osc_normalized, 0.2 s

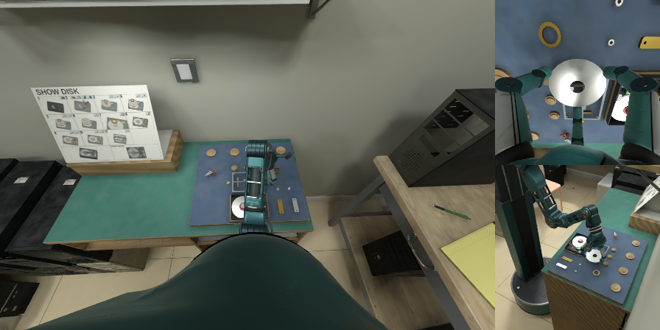R 532 -6 928, 1 0 -100, -94 35 -1, 91, tips 0 -54 152, 46 27 152, -47 27 152. Base. Head 7 54. Camera 103 9 1575, 58 7 -81, 12 -99 0

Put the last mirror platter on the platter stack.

[-0.269, 0.123, 0.002, 0.000, 0.000, 0.000, -0.03, 0.000, 0.000, 0.000, 0.000, 0.000, 0.000, 0.000, 0.000, 0.000, 0.000, 0.000, 0.000, 0.000, 0.000]
